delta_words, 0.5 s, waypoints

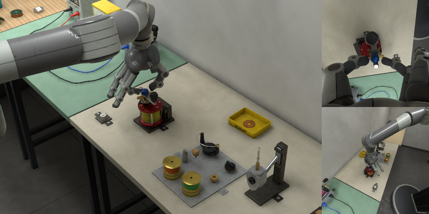R -96 1016 1456, 0 100 0, -92 0 -39, 31, tips 0 -28 158, 30 111 168, 0 26 161, -30 109 169. Camera 1159, -2 60 80, 100 4 0

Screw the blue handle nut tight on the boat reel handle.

R down 1 ccw 20 close 1t500501500i500514489m500500499r500515488
